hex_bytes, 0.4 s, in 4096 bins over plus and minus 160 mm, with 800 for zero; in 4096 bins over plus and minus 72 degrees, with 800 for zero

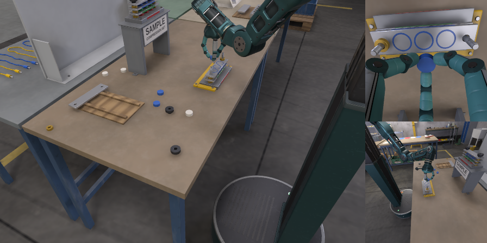R 131 531 1084, 0 100 0, -87 0 -49, 24, tips 0 -21 152, 18 10 152, -17 10 153. Base. Camera 1442, -1 65 76, 100 2 0

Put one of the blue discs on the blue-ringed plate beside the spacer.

7A860088B801801894EF0800800800800800800800800800800800800
